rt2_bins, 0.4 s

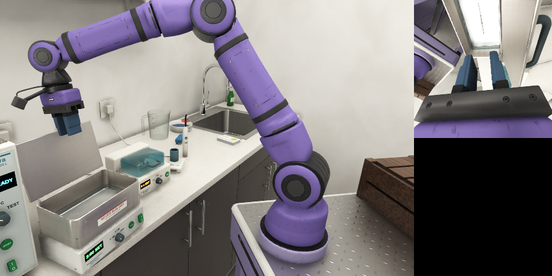R 819 -253 1241, -16 13 -98, 76 -62 -21, 24. Camera 642 581 1522, -21 -91 -35, -98 21 4

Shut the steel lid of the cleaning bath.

0 176 89 140 143 145 127 190
